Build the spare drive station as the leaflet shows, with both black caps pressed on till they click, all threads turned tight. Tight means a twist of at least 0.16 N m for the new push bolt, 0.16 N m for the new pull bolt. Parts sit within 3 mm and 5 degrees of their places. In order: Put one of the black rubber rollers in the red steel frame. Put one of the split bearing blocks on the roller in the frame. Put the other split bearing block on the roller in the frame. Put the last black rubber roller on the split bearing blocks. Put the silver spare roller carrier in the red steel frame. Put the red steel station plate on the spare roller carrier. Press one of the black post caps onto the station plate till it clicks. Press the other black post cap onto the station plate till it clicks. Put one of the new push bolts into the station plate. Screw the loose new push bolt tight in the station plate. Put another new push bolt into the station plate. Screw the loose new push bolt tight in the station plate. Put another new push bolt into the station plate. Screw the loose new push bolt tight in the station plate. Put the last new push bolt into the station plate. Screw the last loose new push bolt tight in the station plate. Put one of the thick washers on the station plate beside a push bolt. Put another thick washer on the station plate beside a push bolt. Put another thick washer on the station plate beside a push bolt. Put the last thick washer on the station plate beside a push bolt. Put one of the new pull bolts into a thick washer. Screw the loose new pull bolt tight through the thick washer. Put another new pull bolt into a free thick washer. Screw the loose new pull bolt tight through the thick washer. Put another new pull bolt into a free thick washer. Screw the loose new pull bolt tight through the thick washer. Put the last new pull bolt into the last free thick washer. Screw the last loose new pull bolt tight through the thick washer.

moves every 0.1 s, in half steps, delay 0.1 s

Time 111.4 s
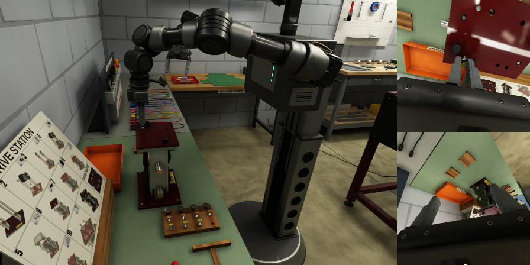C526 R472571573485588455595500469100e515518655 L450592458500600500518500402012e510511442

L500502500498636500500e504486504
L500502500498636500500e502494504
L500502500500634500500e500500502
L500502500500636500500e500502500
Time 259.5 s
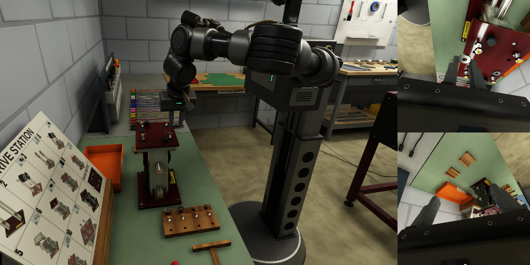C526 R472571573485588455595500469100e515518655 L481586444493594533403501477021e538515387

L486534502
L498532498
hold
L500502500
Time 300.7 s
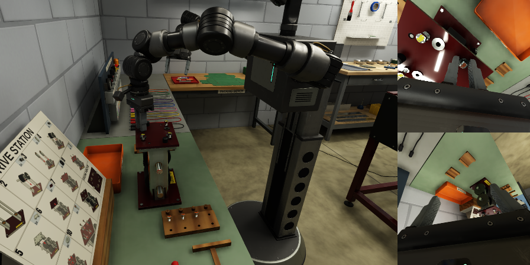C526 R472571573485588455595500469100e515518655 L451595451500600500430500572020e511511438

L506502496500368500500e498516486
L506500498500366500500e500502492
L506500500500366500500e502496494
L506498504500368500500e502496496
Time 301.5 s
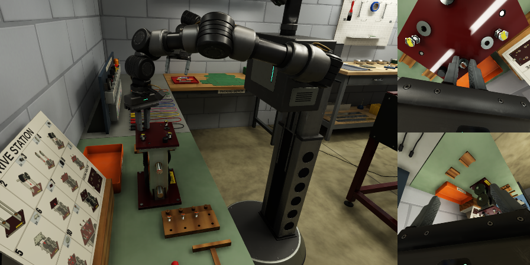C526 R472571573485588455595500469100e515518655 L453595451500600500438500421020e511513434

L502500502500462500488
hold
hold
hold
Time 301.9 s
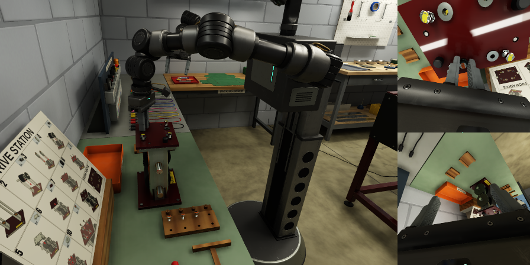C526 R472571573485588455595500469100e515518655 L453596451500600499472500404013e511514434

hold
hold
L500500498500548500500
L498500496500596500500
L496500494500630500500
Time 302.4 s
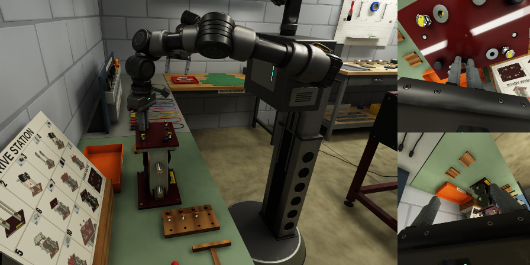C526 R472571573485588455595500469100e515518655 L453596451500600500464500407012e511513434

L496500496500634500500
L496500496500634500500e502486508
L496500498500632500500e500496506
L496500500500632500500e496506508
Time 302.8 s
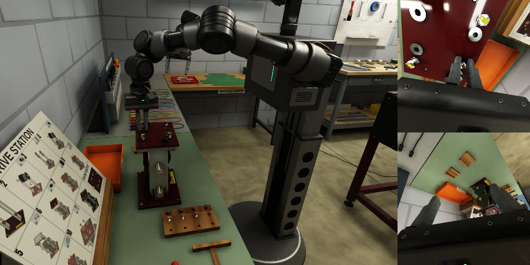C526 R472571573485588455595500469100e515518655 L452596450500600500406500466012e512510436

L496500500500634500500e496506510
L496500502500634500500e496506510
L496500502500626500510e496506510
L498500502500584500508
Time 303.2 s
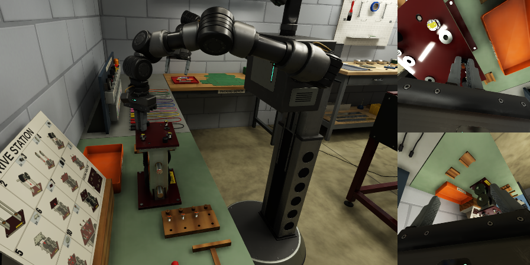C526 R472571573485588455595500469100e515518655 L451596451500600500419500559012e512510437

L500500500500538500500
hold
L502498500500492500500
L502498500500450500500
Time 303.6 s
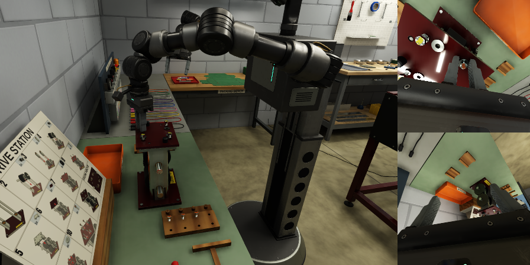C526 R472571573485588455595500469100e515518655 L451596451500600500438500578020e511511438

L504498498500406500500
L504500496500376500500
L506500496500368500500e498512490
L506502498500366500500e502500490
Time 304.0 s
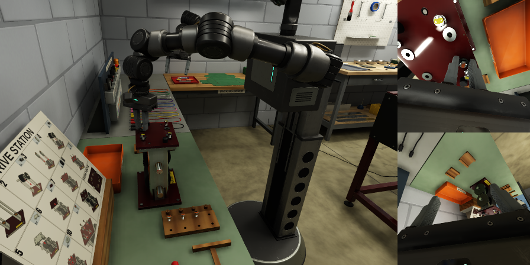C526 R472571573485588455595500469100e515518655 L451595451500600500404500529020e511513436

L506500500500368500500e502494494
L506498502500368500500e502496494
L506498502500368500500e500496498
L504500504500368500500e502494498
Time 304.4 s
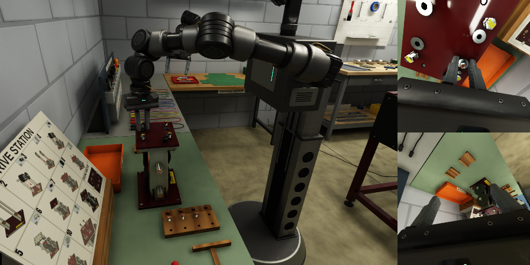C526 R472571573485588455595500469100e515518655 L452595451500600500416500445020e511513435

L504502504500376500500
L504500504500416500500e500500500
L502500502500460500488
L500498500500492500500
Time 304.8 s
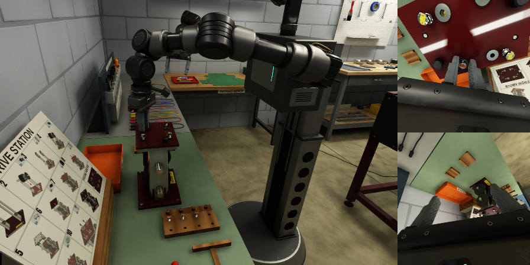C526 R472571573485588455595500469100e515518655 L453596451500600500471500404020e511514434

hold
hold
L500500498500508500500
L500500498500548500500
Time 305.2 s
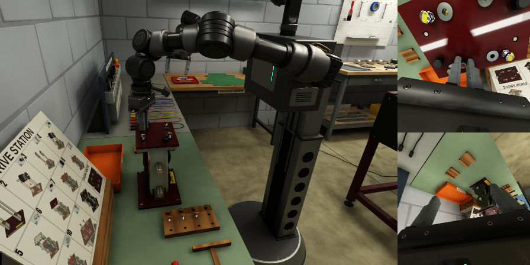C526 R472571573485588455595500469100e515518655 L453596451500600500472500404012e511513434

L498500496500594500500
L498500496500626500500
L496500496500632500500
L496500496500632500500e500494506
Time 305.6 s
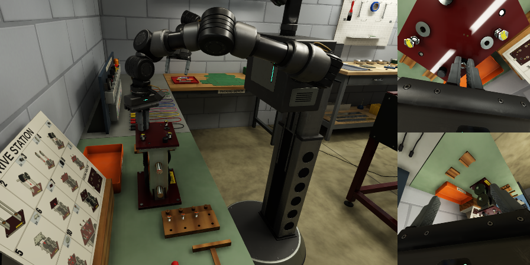C526 R472571573485588455595500469100e515518655 L452596451500600500422500437012e512511435

L496500498500634500500e496504508
L496500500500634500500e496508506
L496500500500632500500e498502508
L496500502500632500500e498502508
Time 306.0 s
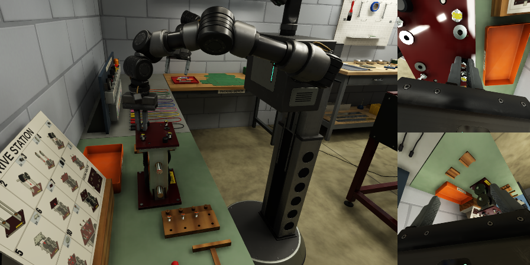C526 R472571573485588455595500469100e515518655 L451596450500600500402500520012e512510436

L496500502500624500510e498504508
L498500502500584500508
hold
L500498500500508500500
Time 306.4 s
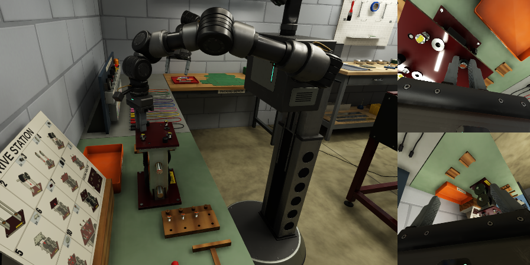C526 R472571573485588455595500469100e515518655 L451596451500600500435500576020e511511438

L500500500500492500500
L502500498500452500500
L504500496500406500500
L506500496500374500500
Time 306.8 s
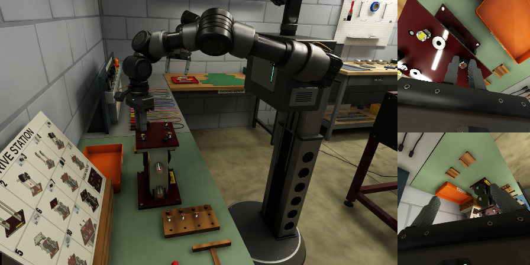C526 R472571573485588455595500469100e515518655 L451596451500600500425500566020e511511438

L506500498500368500500e498514488
L506500498500368500500e500504492
L506498500500368500500e502496492
L506500502500368500500e502496494
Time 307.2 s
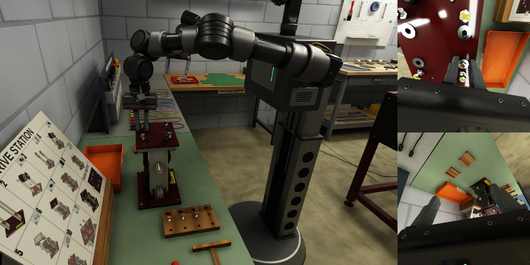C526 R472571573485588455595500469100e515518655 L452596450500600500401500486020e511514435

L506500504500366500500e502494496
L506500504500368500500e500496500
L504500504500374500500e500498500
L502500502500416500500
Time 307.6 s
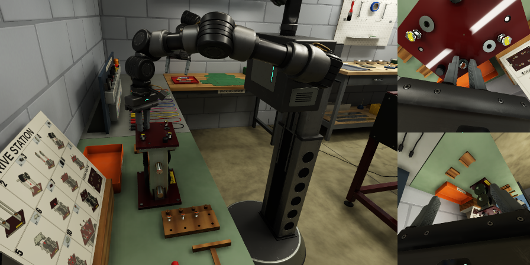C526 R472571573485588455595500469100e515518655 L453596451500600500447500415020e511513434

L502500500500460500488
hold
hold
L500500500
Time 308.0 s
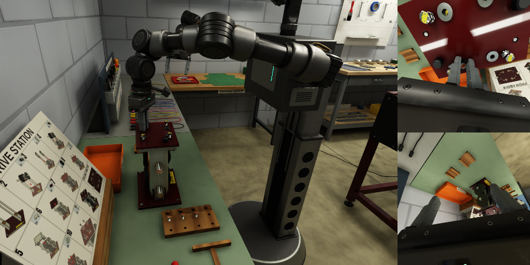C526 R472571573485588455595500469100e515518655 L453596451500600500472500404013e511513434

L500500500500508500500
L498500498500548500500
L498500496500594500500
L496500496500626500500
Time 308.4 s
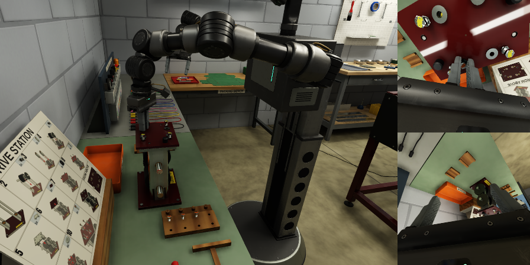C526 R472571573485588455595500469100e515518655 L453596451500600500455500411012e511513434

L496500496500632500500
L496500498500632500500e500492510
L496500500500632500500e498500508
L494500500500634500500e496506510
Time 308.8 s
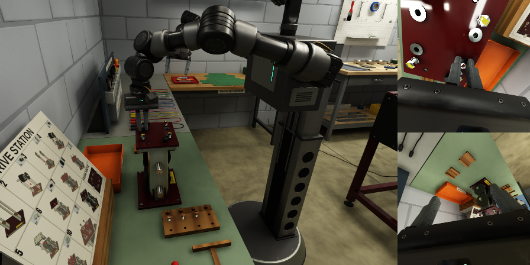C526 R472571573485588455595500469100e515518655 L452596450500600500403500476012e512510436

L496500502500634500500e498502508
L496500502500632500500e498504508
L498500504500624500510e498504506
L498500502500584500508
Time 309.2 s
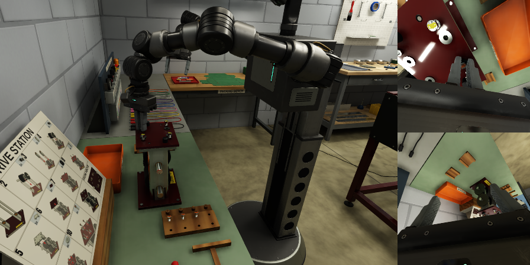C526 R472571573485588455595500469100e515518655 L451596450500600500413500550012e512510437

L500500502500540500500
hold
L502498500500492500500
L502500498500450500500
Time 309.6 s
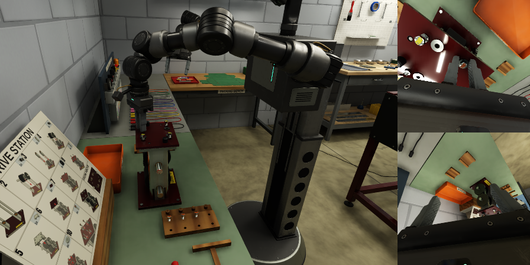C526 R472571573485588455595500469100e515518655 L451596451500600500438500578020e511511438

L504500496500404500500
L506500496500376500500
L506500496500368500500e498514488
L506500498500366500500e500504492
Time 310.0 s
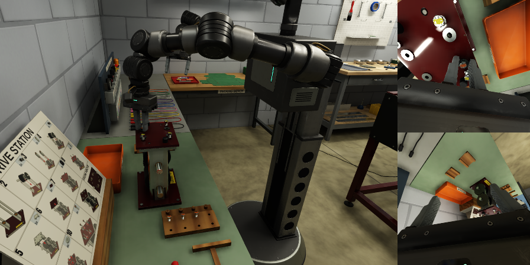C526 R472571573485588455595500469100e515518655 L451596450500600500404500529020e511513436

L506500500500366500500e502496494
L506498504500368500500e502496494
L506498504500368500500e502496496
L504500504500366500500e502494498
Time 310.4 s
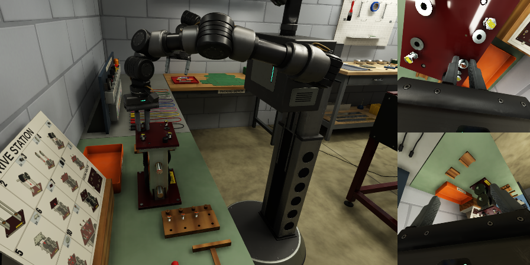C526 R472571573485588455595500469100e515518655 L452596451500600500416500445020e511514435

L504502504500374500500
L504500502500416500500e500500498
L502500502500460500488
hold
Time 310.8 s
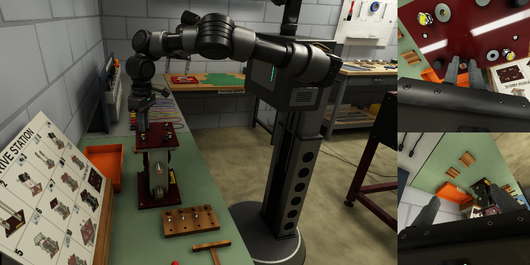C526 R472571573485588455595500469100e515518655 L453596451500600500471500404020e511514434

hold
hold
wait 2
L500500498500550500500
L498500496500598500500
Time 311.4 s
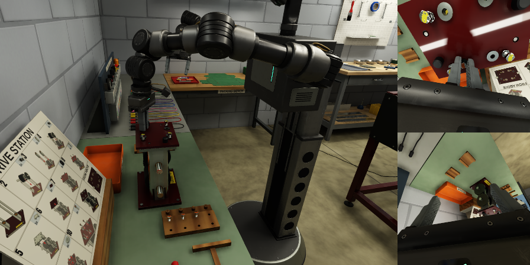C526 R472571573485588455595500469100e515518655 L453596451500600500472500404012e511513434

L498500494500628500500
L496500496500632500500
L496500496500632500500e498494510
L496500498500634500500
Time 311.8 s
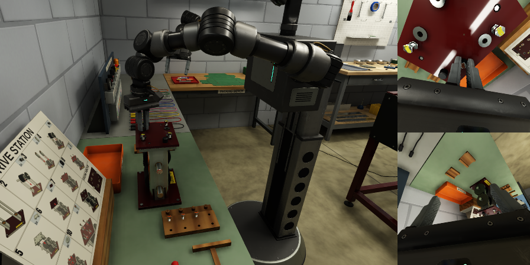C526 R472571573485588455595500469100e515518655 L452596451500600500416500446012e512510435

L496500500500634500500e496506508
L496500500500634500500e496506510
L496500502500632500500e496510508
L496500502500624500510e496506510
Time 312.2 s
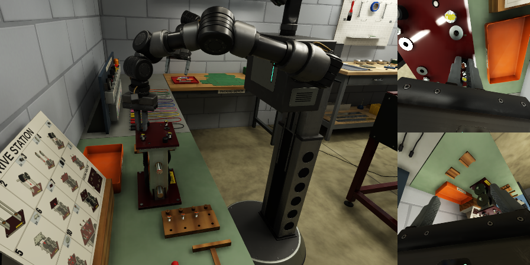C526 R472571573485588455595500469100e515518655 L451596450500600500402500519012e512510437

L498500502500584500508
hold
L502500500500508500500
L500500500500492500500
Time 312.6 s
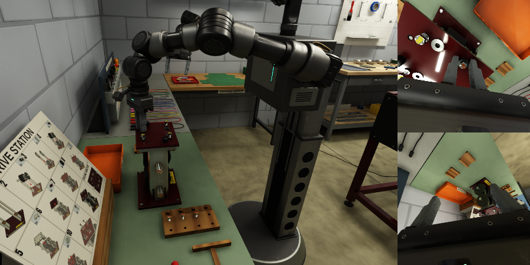C526 R472571573485588455595500469100e515518655 L451596451500600500437500578020e511511438

L502500498500452500500
L504500498500406500500
L506500496500376500500
L506500496500368500500e498510490
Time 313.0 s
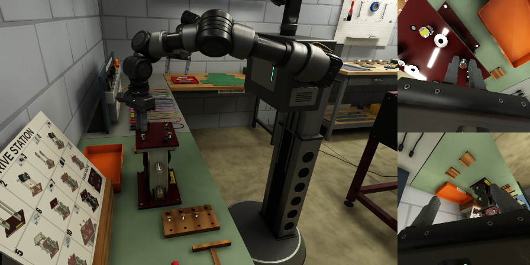C526 R472571573485588455595500469100e515518655 L451596451500600500418500558020e511513437

L506500498500368500500e500502492
L506498500500368500500e502494494
L506500502500368500500e502496494
L506500502500366500500e502496494
